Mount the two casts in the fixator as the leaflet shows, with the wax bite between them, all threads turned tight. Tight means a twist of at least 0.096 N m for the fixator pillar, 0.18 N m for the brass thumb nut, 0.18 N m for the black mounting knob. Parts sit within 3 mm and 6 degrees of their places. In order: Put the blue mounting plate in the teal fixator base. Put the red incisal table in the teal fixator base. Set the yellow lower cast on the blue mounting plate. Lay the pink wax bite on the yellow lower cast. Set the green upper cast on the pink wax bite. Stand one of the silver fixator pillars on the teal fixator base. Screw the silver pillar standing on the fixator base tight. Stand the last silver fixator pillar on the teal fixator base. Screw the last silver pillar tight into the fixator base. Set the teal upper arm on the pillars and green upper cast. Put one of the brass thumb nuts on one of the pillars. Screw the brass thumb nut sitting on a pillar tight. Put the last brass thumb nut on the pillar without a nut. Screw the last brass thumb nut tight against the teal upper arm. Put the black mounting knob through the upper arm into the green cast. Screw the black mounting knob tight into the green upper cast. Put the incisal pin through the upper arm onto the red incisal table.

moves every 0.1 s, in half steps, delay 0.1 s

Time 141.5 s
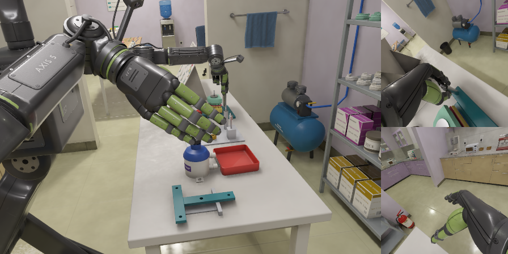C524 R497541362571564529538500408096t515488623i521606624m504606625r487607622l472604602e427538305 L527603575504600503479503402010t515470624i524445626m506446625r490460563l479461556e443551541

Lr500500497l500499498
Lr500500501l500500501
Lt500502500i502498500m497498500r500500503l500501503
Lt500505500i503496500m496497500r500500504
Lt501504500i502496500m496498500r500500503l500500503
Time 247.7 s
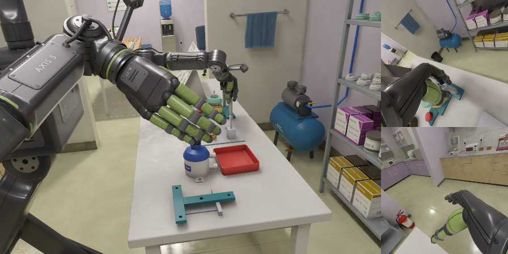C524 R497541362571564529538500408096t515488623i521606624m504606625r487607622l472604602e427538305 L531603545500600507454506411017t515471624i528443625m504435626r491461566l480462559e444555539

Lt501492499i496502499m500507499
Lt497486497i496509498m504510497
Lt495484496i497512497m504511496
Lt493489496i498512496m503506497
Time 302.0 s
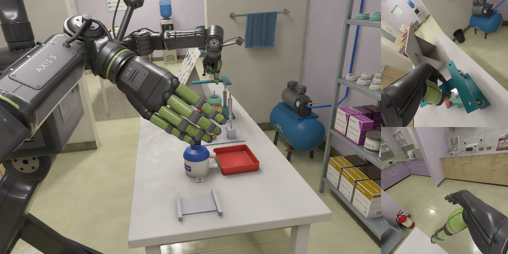C524 R497541362571564529538500408096t515488623i521606624m504606625r487607622l472604602e427538305 L517586559500600499508499400011t515471624i515435625m507455563r490458556l478458550e442537543

L499514498
L496500498500500500500
hold
hold
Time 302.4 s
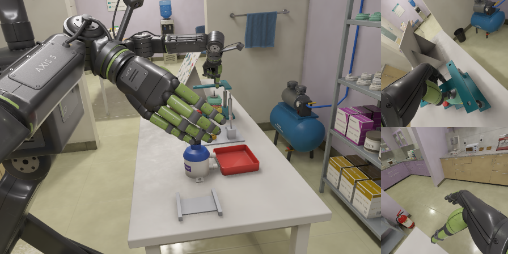C524 R497541362571564529538500408096t515488623i521606624m504606625r487607622l472604602e427538305 L517590559500600499509499400011t515471624i515435625m507455563r490458556l478458550e442540542

hold
hold
L499496498
hold
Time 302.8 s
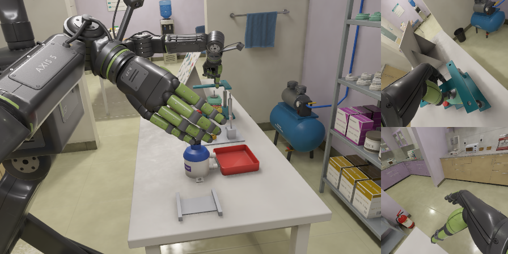C524 R497541362571564529538500408096t515488623i521606624m504606625r487607622l472604602e427538305 L517590559500600499509499400011t515471624i515435625m507455563r490458556l478458550e442540542

hold
hold
L503506497503498500500
L508512494504496499500
L506508495503498500500
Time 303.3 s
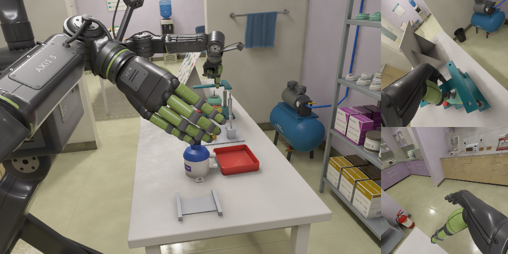C524 R496541362571564529538500408096t515488623i521606624m504606625r487607622l472604602e427538305 L517590559500600500509500400011t515471624i515435625m507455563r490458556l478458550e443540542

hold
hold
hold
hold
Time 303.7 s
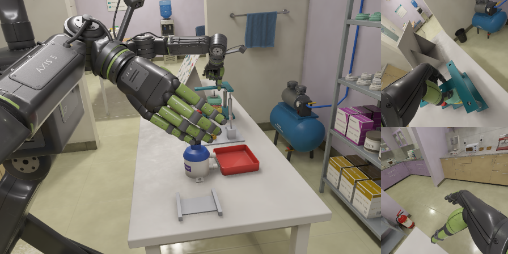C524 R497541362571564529538500408096t515488623i521606624m504606625r487607622l472604602e427538305 L519592558499600501510501401011t515471624i515435625m507455563r490458556l478458550e444541540

L497498500
L499500498498500501500
L500502497497498503500
L500504500
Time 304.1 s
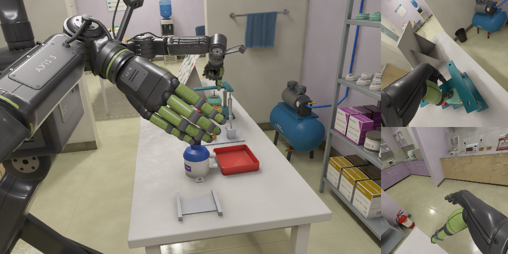C524 R497541362571564529538500408096t515488623i521606624m504606625r487607622l472604602e427538305 L519592558499600501510501401011t515471624i515435625m507455563r490458556l478458550e445541540

L499506498
L497506500
L497508500
L498508501
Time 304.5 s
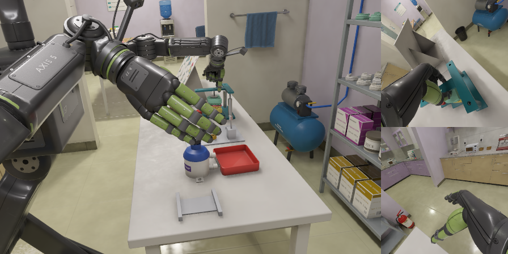C524 R497541362571564529538500408096t515488623i521606624m504606625r487607622l472604602e427538305 L519594558498600500511500401011t515471624i515435625m507455563r490458556l478458550e445542539

L498508501
L497508500
L497508500
L497508500
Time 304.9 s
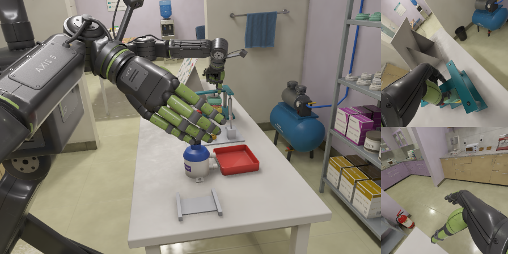C524 R497541362571564529538500408096t515488623i521606624m504606625r487607622l472604602e427538305 L519596558498600500511500401011t515471624i515435625m507455563r490458556l478458550e445543539

L499508498
L499506498
L497506500
L497506500
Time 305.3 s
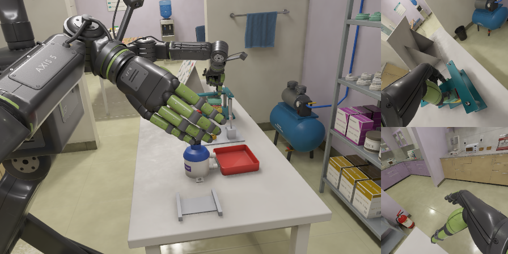C524 R497541362571564529538500408096t515488623i521606624m504606625r487607622l472604602e427538305 L519599558498600500511500401011t515471624i515434625m507455563r490458556l478458550e446544539

L497504500
hold
hold
hold
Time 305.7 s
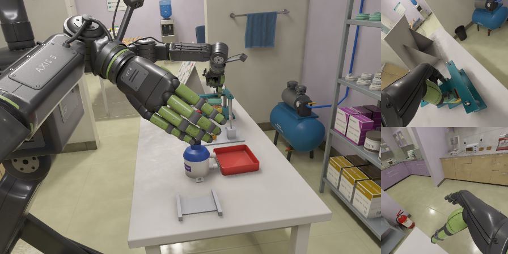C524 R497541362571564529538500408096t515488623i521606624m504606625r487607622l472604602e427538305 L519600558498600500511500401011t515471624i515434625m507455563r490458556l478458550e445545539

Lt502486496i502514496
Lt499500500i500501500
Lt500502500i500498500
Lt500504500i500496500
Lt500509500i500492500m500501503r500501502l500501501
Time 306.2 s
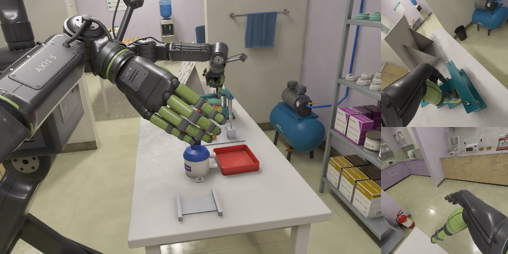C524 R497541362571564529538500408096t515488623i521606624m504606625r487607622l472604602e427538305 L519600558498600500511500401014t514473625i515433625m507455563r490458556l478458550e445545539

Li500492500m500500506r500503503l501502505
Lt501505500i500497500m500501507r500501506l500501504
L498500501m500500506r500501504l501501506
L498476501i500501500m500500505r500500503
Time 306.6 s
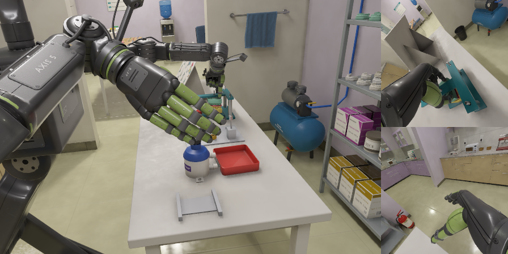C524 R497541361571564529538500408096t515488623i521606624m504606625r487607622l472604602e427538305 L519600558498600500511500401026t515481625i515425625m507456569r490460559l478460554e445545539

L497434500r500500502l501501503e500466503
L497426500t500499500r500500502e497460500
L496460501r500500502l500500501
Lr500500502l500500501
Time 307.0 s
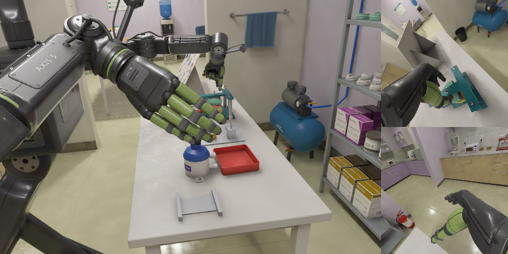C524 R497541362571564529538500408096t515488623i521606624m504606625r487607622l472604602e427538305 L519590558499600500511500401025t515481624i515426625m507456574r490460563l479461558e445539539

Lr500500502
hold
hold
hold
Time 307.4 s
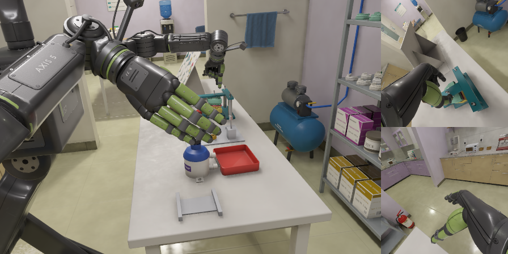C524 R497541362571564529538500408096t515488623i521606624m504606625r487607622l472604602e427538305 L519589558498600500511500401025t515481624i515426625m507456574r490460566l479461559e445539539

Lt500504501i500495501m499500505
L497498500t499513502i503485502m498496523
Lt500523500i504477500m497474543
Lt500525498i504479499m501452543
Lt500519497i505485498m501444526
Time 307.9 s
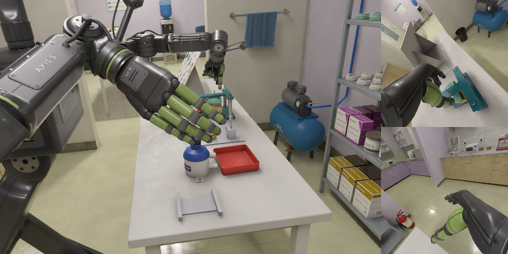C524 R497541361571564529538500408096t515488623i521606624m504606625r487607622l472604602e427538305 L519589558498600500511500401048t515494626i518410627m505451600r490460566l479461559e445539539

Li505491498m501466507
Lm501482500
hold
L496496498500502500500t500495501i500506501m500507500
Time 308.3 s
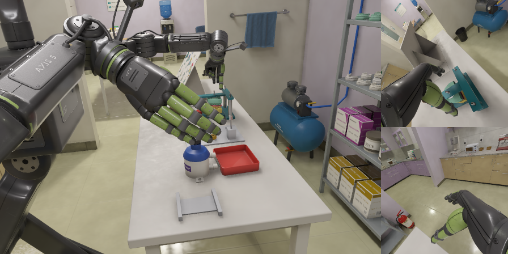C524 R497541361571564529538500408096t515488623i521606624m504606625r487607622l472604602e427538305 L519589558498600500511500401096t515512623i524395624m506398625r490460566l479461559e445539539

L492484493500504500500t500484501i500512501m500512500
L485472484500510500500t500484501i500513501m500512500
L469478461499520498500t500488500i500511500m500512500
L453490438499530498500t500488500i500511500m500512500
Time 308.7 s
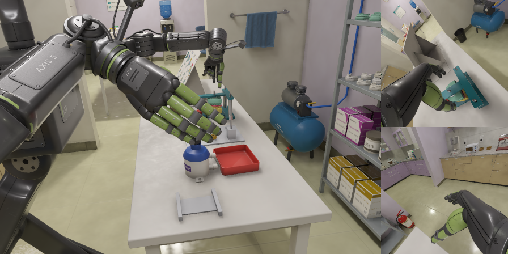C524 R497541362571564529538500408096t515488623i521606624m504606625r487607622l472604602e427538305 L518586556498600500507500400077t515499624i524406626m506406625r490460566l479461559e443537541

L446496430500534500500t500486500i500510500m500512500
L445500429500534500500t500487500i500511500m500512500
L447508427500536500500t500496500i500510500m500505500
L448514429500536500500t500498500i500505500m500505500e469500522
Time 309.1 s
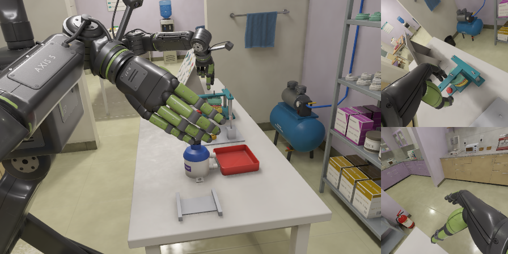C524 R496541362571564529538500408096t515488623i521606624m504606625r487607622l472604602e427538305 L507585541499600500483500402048t515483624i524419626m506421625r490460566l479461559e434538550

Re500498500 L449524430498534501500t500498500i500504500
L452532434498534501500t500494499i500504499m500504499
L454542437499536498500t500498500i500502500m500501500
L456552443499536498500
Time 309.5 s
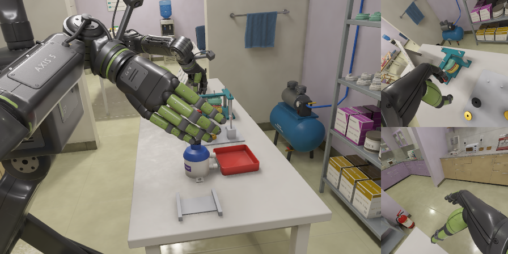C524 R497540361571564529538500408096t515488623i521606624m504606625r487607622l472604602e427537305 L496590526500600500457500410038t515480624i524427625m506427625r490460566l479461559e428538554

L460556447500534500500i500499500
L465558454500532500500
L479556471498520501500
L492548491
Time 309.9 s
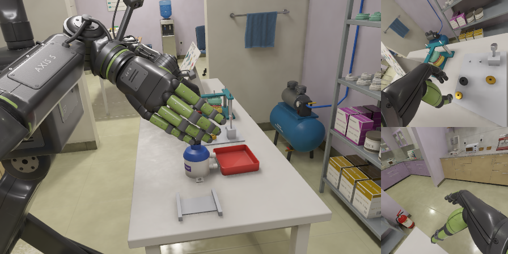C524 R497541361571564529538500408096t515488623i521606624m504606625r487607622l472604602e427538305 L487602513500600500435500424038t515480624i524427625m506427625r490460566l479461559e426544556

L497528500500502500500
hold
hold
hold
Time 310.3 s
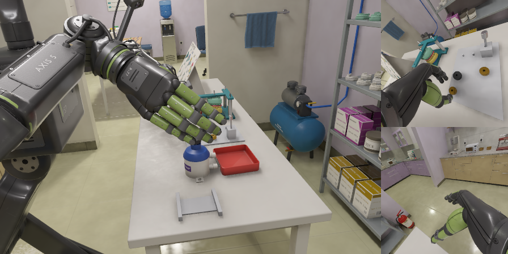C524 R497541362571564529538500408096t515488623i521606624m504606625r487607622l472604602e427538305 L486609512500600500432500427038t515480624i524427625m506427625r490460566l479461559e426547556

L497508503499498498500
L497522503
L497534503500498500500
L496538501
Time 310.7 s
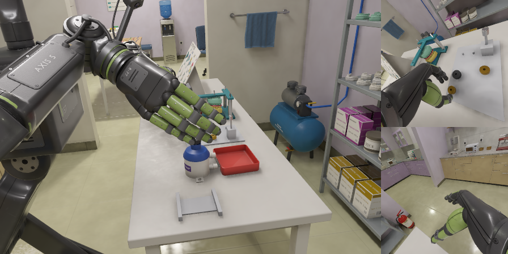C524 R497541361571564529538500408096t515488623i521606624m504606625r487607622l472604602e427537305 L486613512500600499433500426038t515480624i524427625m506427625r490460566l479461559e425548556

L497534500
L498524501
L498512501
hold
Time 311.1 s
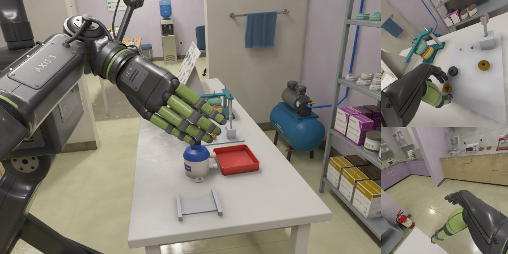C524 R497541361571564529538500408096t515488623i521606624m504606625r487607622l472604602e427538305 L486620513500600500433500426038t515480624i524427625m506427625r490460566l479461559e426552555

hold
Lt500495500i500504500m500505500
hold
Lt500495500i500504500m500505500
Lt500495500i500504500m500505500
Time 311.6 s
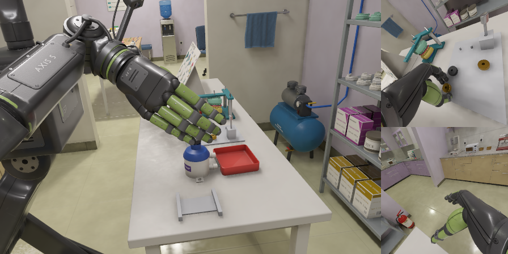C524 R497541361571564529538500408096t515488623i521606624m504606625r487607622l472604602e427537305 L486620512500600500433500426030t515476624i524430625m506431625r490460566l479461559e426552555

Lt500496500i500504500m500505500
Lt500495500i500504500m500505500
Lt500495500i500505500m500506500
Lt500500499i500505500m500500499
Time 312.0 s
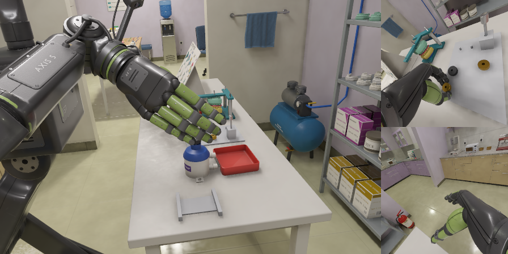C524 R497541361571564529538500408096t515488623i521606624m504606625r487607622l472604602e427538305 L486620512500600500433500426022t515472625i524435625m506436626r490460566l479461559e426552555

Lt500497499i500501500m500502499
L497500500t501491498i499501499m500504498r500500499
Lt501485497i499503499m500507498r500500497l500500497
Lt501488497i499504499m500506498l501500497
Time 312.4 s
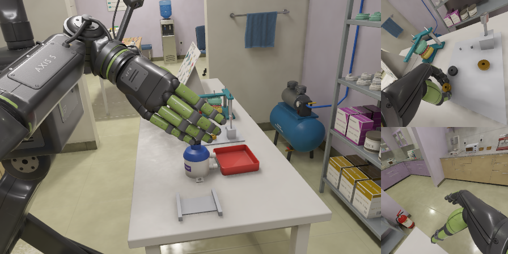C524 R497541361571564529538500408096t515488623i521606624m504606625r487607622l472604602e427538305 L486620512500600500433500426020t515471624i524436625m506436626r490460565l479461559e426552555

Lr500500497
Li499505498r500500497l501499498
Lm500507497l500500498
Lt500489497r500500497l500500498
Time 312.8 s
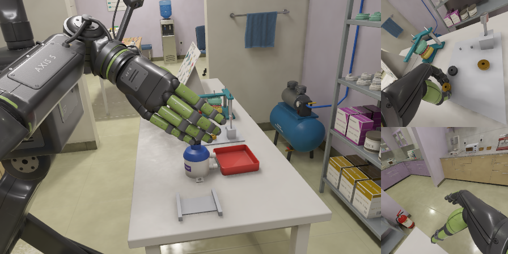C524 R497541361571564529538500408096t515488623i521606624m504606625r487607622l472604602e427538305 L486620512500600500433500426019t515470624i523436625m506436626r490460561l479460555e426552555

Ll500500498
L498496501t501488497r500499497l500499498
L498486501t501487497i500505499l500499498
L498474501l500499498
